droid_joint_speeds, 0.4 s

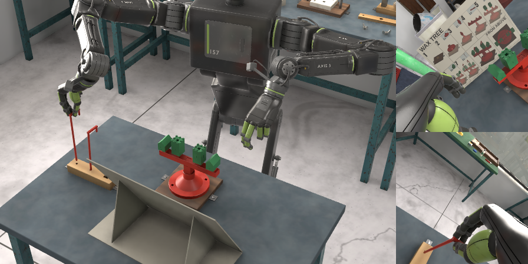R joints 118 43 -123 86 85 -106 136, 510 -379 233, 3 -1 -100, -21 -98 1, 1, tips 15 38 124, 23 54 126, 7 54 125, -10 43 56, -22 42 51. L joints 110 62 -100 123 77 -65 45, 456 200 239, 0 1 -100, -94 34 0, 63, tips 15 -8 125, 24 -86 125, 6 -85 126, -10 -40 66, -21 -39 60. Torso joints 468. Base. Camera 1808 512 1327, -74 -27 -61, -34 94 -1

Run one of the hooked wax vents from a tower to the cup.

[0.15, 0.15, 0.04, 0.46, -0.09, 0.01, -0.13, 1.00, -0.002, -0.019, 0.010, 0.003, 0.008, 0.004, 0.001, 0.009, 0.005, 0.000, 0.000, 0.000, 0.000, 0.000, 0.000, 0.00, 0.00, 0.00, 0.00, 0.00, 0.00, 0.00, 0.35, 0.000, 0.000, 0.000, 0.000, 0.000, 0.000, 0.000, 0.000, 0.000, 0.000, 0.000, 0.000, 0.000, 0.000, 0.000, 0.000, 0.000, 0.000, 0.000]
